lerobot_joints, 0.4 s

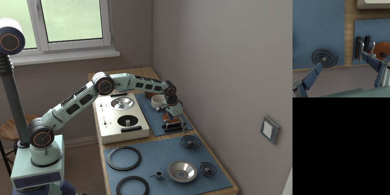R joints -10 54 -5 57 7 53 -9, 753 105 108, 28 7 -96, -22 97 0, 138. Torso joints 353. Base. Camera 253 -1064 1009, 22 84 -49, 97 -25 0
{"j1.pos": -10.2, "j2.pos": 53.5, "j3.pos": -5.4, "j4.pos": 56.7, "j5.pos": 7.5, "j6.pos": 53.3, "j7.pos": -8.8, "grip.pos": 100, "t1.pos": 353.1, "forward.pos": 0.0, "left.pos": 0.0, "turn_left.pos": 0.0}

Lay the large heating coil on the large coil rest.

{"j1.pos": -5.9, "j2.pos": 61.6, "j3.pos": -8.1, "j4.pos": 45.8, "j5.pos": 8.5, "j6.pos": 53.4, "j7.pos": -3.3, "grip.pos": 100, "t1.pos": 353.1, "forward.pos": 0.0, "left.pos": 0.2, "turn_left.pos": 0.0}
